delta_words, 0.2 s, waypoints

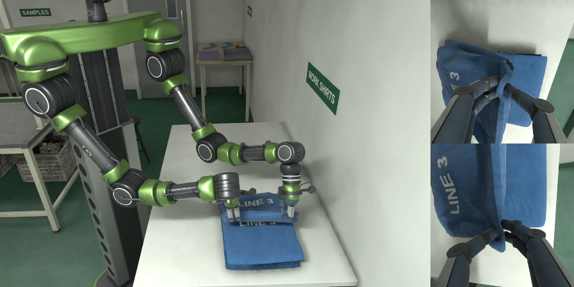R 49 763 841, 14 98 16, 4 15 -99, 1, tips 0 -13 143, 12 4 147, -12 5 146. L 233 763 846, 0 99 17, 2 17 -99, 1, tips 0 9 143, 12 -9 146, -12 -9 147. Base. Camera 927, -1 49 87, 100 3 0

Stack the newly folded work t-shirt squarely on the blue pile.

R right 1 down 9 near 13 tipaway 2 ccw 1 tipleft 1 close 1t500528484i500476485m500476486 L right 1 down 8 near 13 tipaway 2 close 1t500474484i500524487m500526486 B500500500
